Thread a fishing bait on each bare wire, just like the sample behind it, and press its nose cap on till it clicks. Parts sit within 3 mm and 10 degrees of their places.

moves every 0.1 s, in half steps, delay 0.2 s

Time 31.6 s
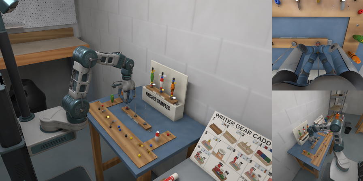C528 R489675538500600500517500599007t500488658i514500657m500514657r487500657e440582493

hold
hold
R500498500t500503498i496500498m500496498r504500498
R500494500t500499500i501500500m500499500r501500500
R500484500t500498500i502500500m500502500r498500500
R500468500t500496500i504500500m500504500r496500500
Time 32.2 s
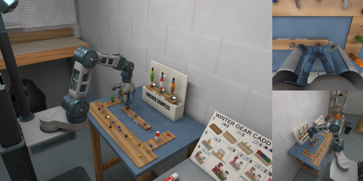C528 R489676538500600500517500599008t500488658i514500658m500515658r487500657e440582493

R500438500t500491499i507500499m500508499r492500499
R500414500i506500500m500506500r493500500
R500408500t500496500i503500500m500502500r496500500
R496416504t500499500i501500500m500501500
R483442519r499500500
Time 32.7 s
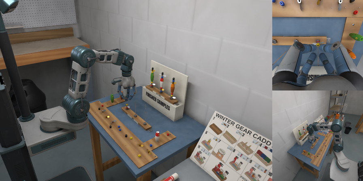C528 R489659538500600501517499599024t500478657i521500657m500522658r479500657e436580490

R465472536t500498500i502500500m500502500r498500500
R444504554
R431526565t500497500i504500500m500503500r496500500
R427542571r497500500
R429550569t500497500i503500500m500503500r496500500
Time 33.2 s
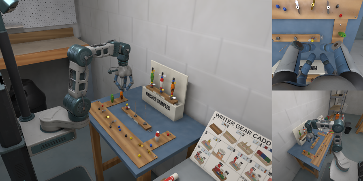C528 R478653549500600500517500599028t500477657i523500657m500523658r477500657e433579493

R435554562i502500500
R444554552
R461542535
R478526521
R491510507
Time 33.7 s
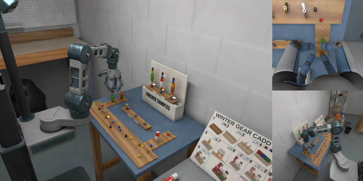C528 R463666563500600500517500599034t500474657i526500657m500526658r473500657e432580502

hold
hold
hold
R502508500
R502518500
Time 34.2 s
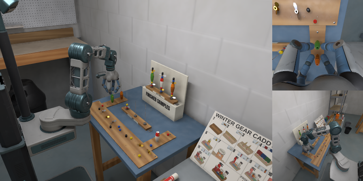C528 R461668565500600500517500599034t500474657i526500657m500526658r473500657e432580503

R500534500
R500546500
R500548500
R500542500e511510511
R500530500
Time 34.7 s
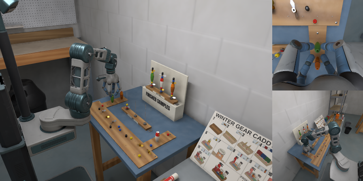C528 R461676565500600500517500599034t500474657i526500657m500526658r473500657e433581506

R500518498t500505500i495500500m500495500r504500500
R500510500
Rt500505500i495500500m500495500r504500500
Rt500505500i495500500m500495500r504500500
R500500500t500505500i495500500m500495500r504500500
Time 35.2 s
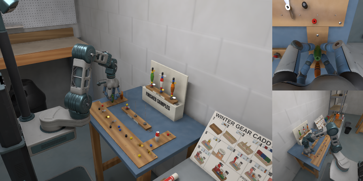C528 R461683565500600500517500599026t500478658i523500657m500523658r476500657e435582508

Rt500505500i495500500m500495500r504500500
Rt500500499i499500500m500499500r505500500
Rt500502498i497500498m500496498r502500499
Rt500506497i492500496m500491496r506500497
Rt500509497i488500494m500488494r509500495
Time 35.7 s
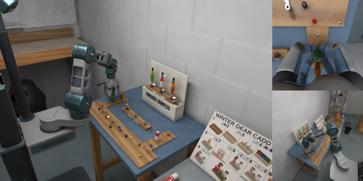C528 R461682565500600500517500599019t500481658i519500658m500519658r480500658e435582508

Rt500506498i491500496m500490495r508500496
hold
R500494500
R500484500
R502462498
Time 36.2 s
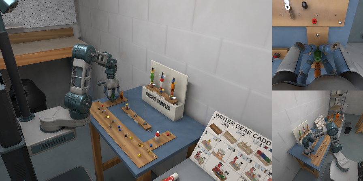C528 R461682565500600500517500599017t500483657i518500657m500518658r481500657e435582507

R506440494
R519420481
R532410470t500507497i490500495m500489495r508500496
R545410457i489500495m500488495r510500496
R554416450t500508496i488500494m500487494r511500495
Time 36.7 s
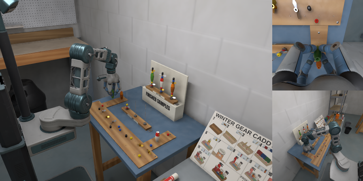C528 R465665561500600501516499599017t500483657i518500657m500518658r481500657e432580500

R560422444
R562428440
R565434438
R562440440
R552454452
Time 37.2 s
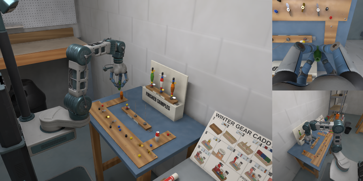C528 R481644546500600501517499599016t500483657i518500657m500518658r481500657e433579492

R536470467
R521488483
R508498495
hold
hold
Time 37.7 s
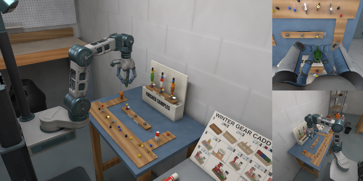C528 R489637539500600500517500599016t500483657i518500657m500518658r481500657e435579491

R498516500
R498530500
R500530500
R500524500
R500522500
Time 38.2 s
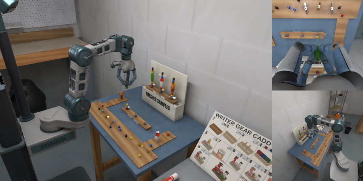C528 R489641539500600500517500599016t500483657i518500657m500518658r481500657e435579491

R500522500
R500534500
R500550500
R500570500
R500584500e514508499
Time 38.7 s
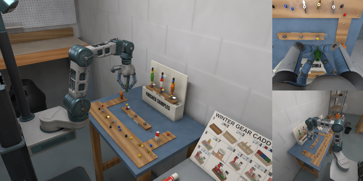C528 R489651539500600500517500599016t500483657i518500657m500518658r481500657e435580491

R500576500
R500558498
R500532500
R500514500
hold
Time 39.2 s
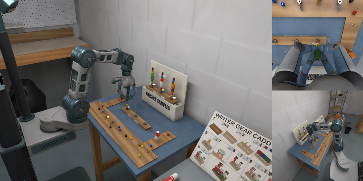C528 R489668538500600500517500599016t500483657i518500657m500518658r481500657e439581492

Rt500507497m501487493r511500494
hold
R500500500
Rt500505498i492500497m501491496r507500497
R500498500t500502499i497500499m500497499r502500499
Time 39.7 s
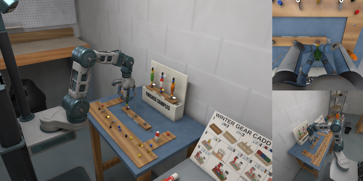C528 R489669539500600500517500599016t500483657i518500657m500518657r481500657e439581492

R500494500t500499500i501500500m500501500r499500500
R500484500t500497500i503500500m500503500r497500500
R500468500t500495500i505500500m500505500r495500500
R500440500t500491500i508500500m500508500r491500500
R500418498t500494500i505500500m500505500r495500500
R501420486t500497500r499500501
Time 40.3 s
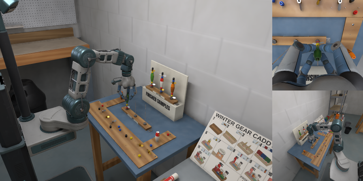C528 R489663538500600500517500599025t500478657i522500658m500522658r477500657e437581491

R504436466500498500500t500503500i497500500m500497500r504500501
R509462434500496500500t500503499i494500498m500494498r504500499
R511488407498496502500t500504500i495500500m500495500r505500500
R512512395498494502500t500502499i497500498m500496498r504500498
R514530393500494500500t500505498i494500497m500493497r508500497
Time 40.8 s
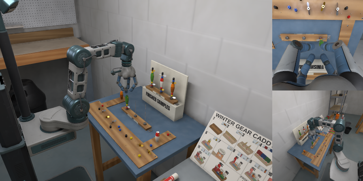C528 R490647528501600501515499599027t500476657i522500657m500522657r476500657e432579483

R514540395500494500500t500501500i499500500m500499500r501500500
R511544397500494500500t500503500i495500499m500496499r504500499
R511548401498494500500t500504498i493500497m500493497r507500497
R511552403498496500500t500499501i501500501m500501501r499500501
R511552403500496500500i505500502m500505502r496500502
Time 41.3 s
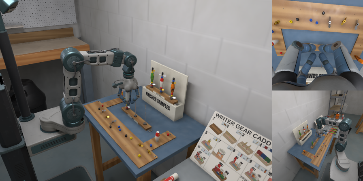C528 R494658497500600500508500600016t500481656i516500655m500516655r483500655e428579471

R511552403500494498500t500497502
R511548409500494498500i504500502
R510542419498496500500e512508469
R508530440498498500500
R505516464500498498500
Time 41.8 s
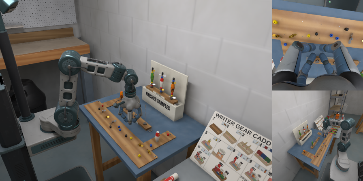C528 R497670474500600501504499600022t500479657i520500657m500520657r480500657e431580463

R503506486
hold
hold
hold
hold
